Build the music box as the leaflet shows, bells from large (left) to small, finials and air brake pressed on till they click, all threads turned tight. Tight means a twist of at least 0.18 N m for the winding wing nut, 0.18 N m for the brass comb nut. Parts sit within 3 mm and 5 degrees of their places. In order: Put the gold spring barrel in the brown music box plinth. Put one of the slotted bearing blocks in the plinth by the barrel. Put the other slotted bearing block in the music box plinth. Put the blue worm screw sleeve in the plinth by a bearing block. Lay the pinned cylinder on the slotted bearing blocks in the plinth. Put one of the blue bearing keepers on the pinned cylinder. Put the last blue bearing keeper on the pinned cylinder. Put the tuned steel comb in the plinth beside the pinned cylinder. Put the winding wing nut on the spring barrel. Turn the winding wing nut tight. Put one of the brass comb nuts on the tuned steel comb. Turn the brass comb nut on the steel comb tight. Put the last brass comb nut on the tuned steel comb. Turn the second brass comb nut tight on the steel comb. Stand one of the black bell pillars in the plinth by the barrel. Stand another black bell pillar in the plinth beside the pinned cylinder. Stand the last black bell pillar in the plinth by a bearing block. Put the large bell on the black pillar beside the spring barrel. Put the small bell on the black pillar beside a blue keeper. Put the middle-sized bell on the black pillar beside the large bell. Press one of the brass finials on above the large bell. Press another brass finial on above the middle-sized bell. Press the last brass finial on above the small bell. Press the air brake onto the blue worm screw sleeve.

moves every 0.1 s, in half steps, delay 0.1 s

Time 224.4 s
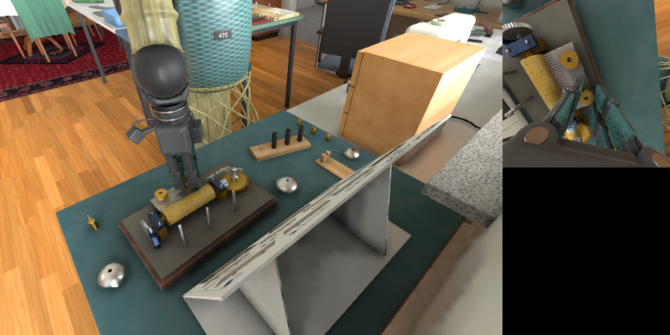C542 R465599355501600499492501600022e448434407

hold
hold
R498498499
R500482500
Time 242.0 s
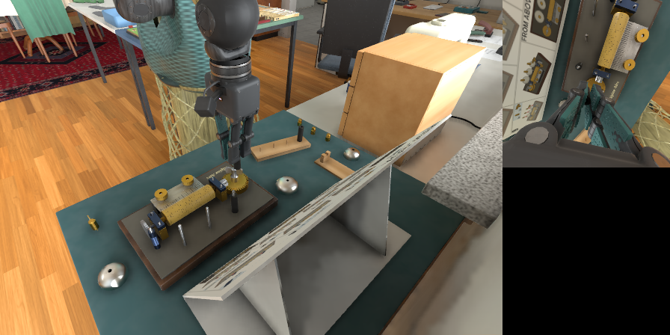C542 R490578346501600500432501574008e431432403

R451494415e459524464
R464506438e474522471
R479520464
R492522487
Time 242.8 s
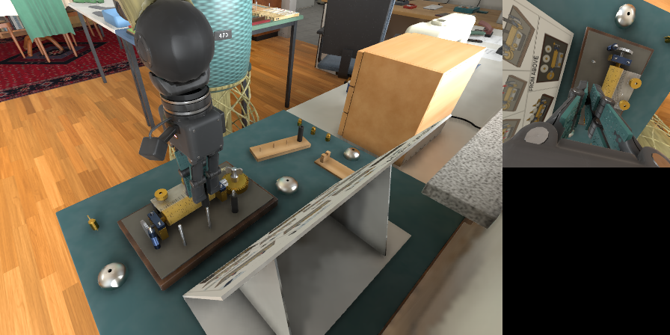C542 R480582329501600500432501574008e426439395

hold
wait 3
R500502500
R500504500
R500508500
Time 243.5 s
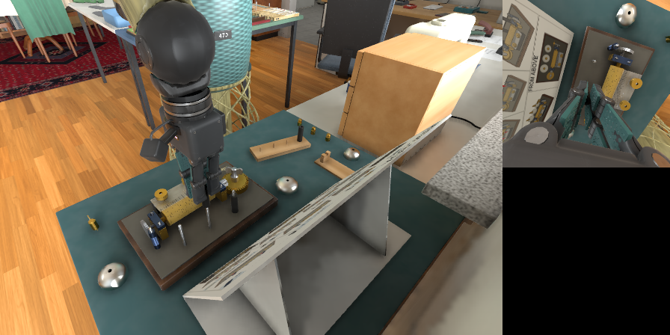C542 R480583329501600500432501574008e426439395

R502510501
R502510501
R500508500
R499508502
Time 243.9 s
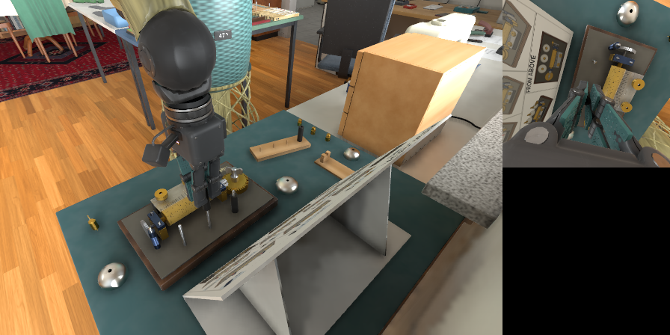C542 R480585329501600500432501574008e427440394

R500510500
R500512500
R500510500
R500510500
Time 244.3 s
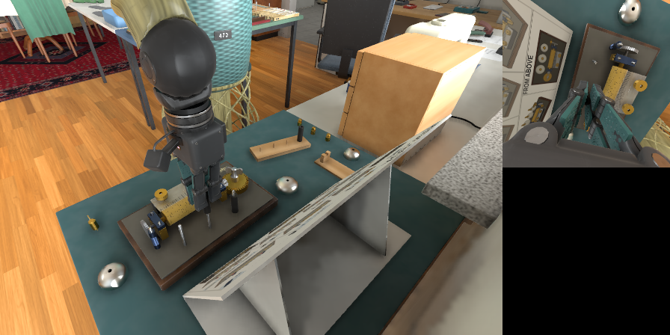C542 R480587329501600500432501574008e428441393

R500510500
R500510500
R500510500
R500510500
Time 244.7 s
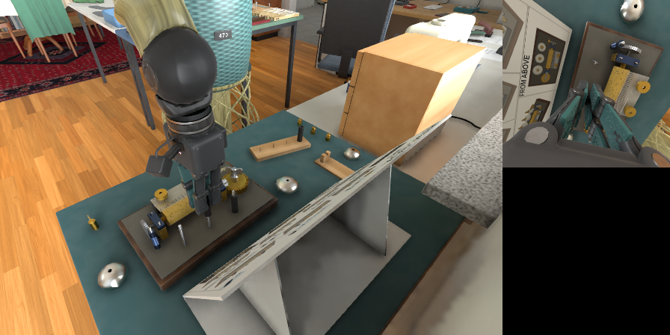C542 R480589329501600500432501574008e428442392

R500510500
R500510500
R500510500
R500512500
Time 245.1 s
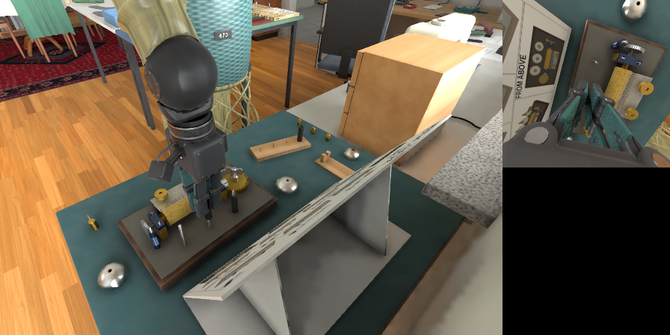C542 R480592329501600500432501574008e429443391

R500512500
R500510500
R500510500
R500510500
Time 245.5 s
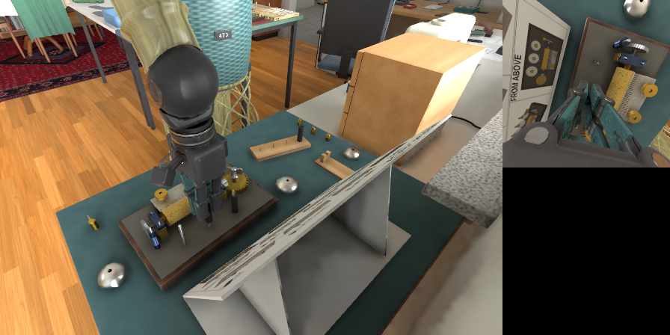C542 R480594329501600500432501574008e430445390

R500510500
R500510500
R500510500
R500510500e494508491
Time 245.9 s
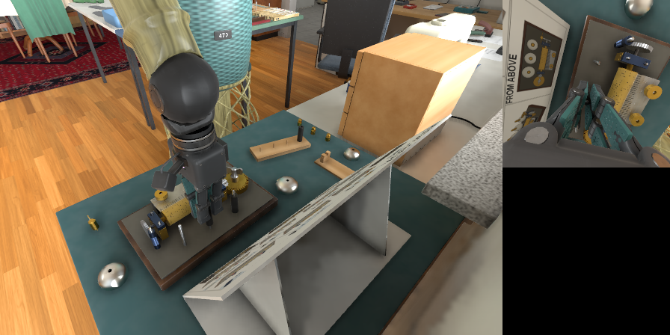C542 R480597330501600500432501574008e431446389

R500510500e493508492
R498512499e499508494
R500512500e504506495
R500512500e504504495
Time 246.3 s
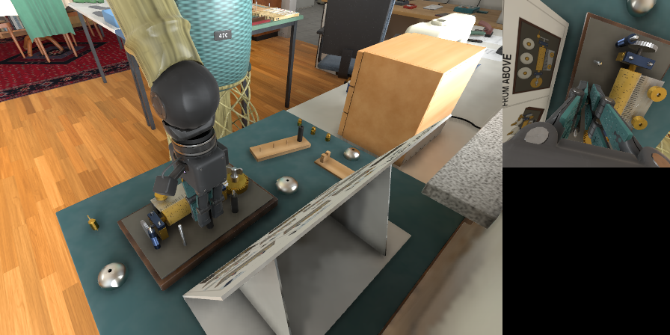C542 R480599330501600500432501574008e431447387

R500508500e504504498
R500500500
hold
hold
